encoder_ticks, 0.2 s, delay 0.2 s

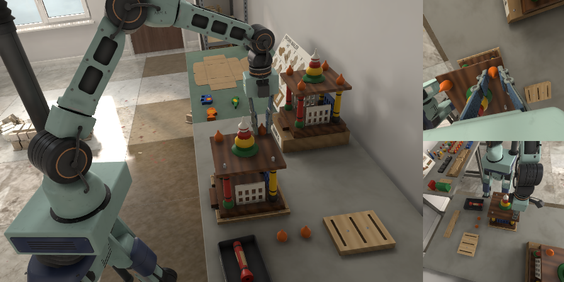R joints -55 40 -32 82 22 64 101, 499 320 216, 1 1 -100, 99 15 1, 27. Torso joints 405. Base. Camera 471 -564 765, -13 82 -55, 99 9 -10
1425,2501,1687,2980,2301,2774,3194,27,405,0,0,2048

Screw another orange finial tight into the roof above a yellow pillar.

1361,2534,1582,2986,2380,2794,3564,17,405,0,0,2048
